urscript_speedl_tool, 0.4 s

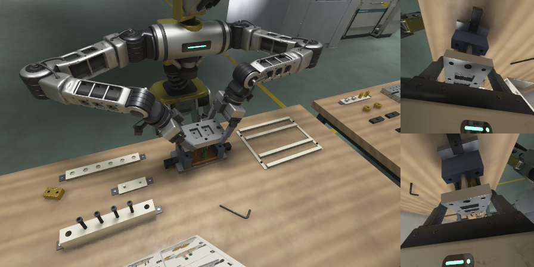R -8 493 484, 57 79 25, -40 0 92, 96. L 93 494 528, -31 94 -13, 40 0 -92, 96. Base. Camera 627, 5 70 71, 100 -8 0

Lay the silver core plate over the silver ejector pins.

speedl(in_tool([0.006, 0.001, 0.008, 0.00, 0.00, 0.01]), a=5) # right
rq_move(57) # right
speedl(in_tool([0.002, 0.000, 0.007, 0.00, 0.00, 0.00]), a=5) # left
rq_move(56) # left
set_base([0.000, 0.000, 0.000])
